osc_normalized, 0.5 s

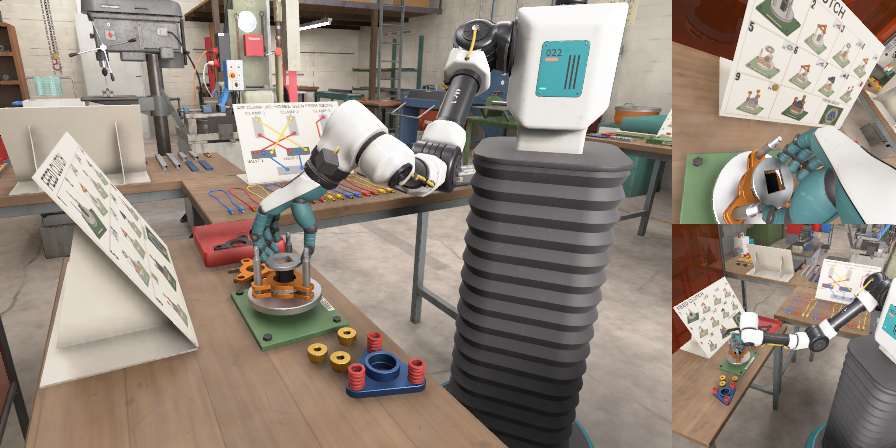R 577 -376 98, 1 0 -100, 22 -97 0, 49, tips 15 15 124, 22 81 126, 4 76 125, -12 72 122, -28 74 109. Base. Camera 1135 -44 373, -87 -38 -33, -40 92 1

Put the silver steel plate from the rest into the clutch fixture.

[-0.002, 0.000, -0.017, -0.009, -0.008, -0.015, 0.29, 0.000, 0.000, 0.000, 0.000, 0.000, 0.000, 0.000, 0.000, 0.000, 0.000, 0.000, 0.000, 0.000, 0.000, 0.000, 0.000, 0.000, 0.000]
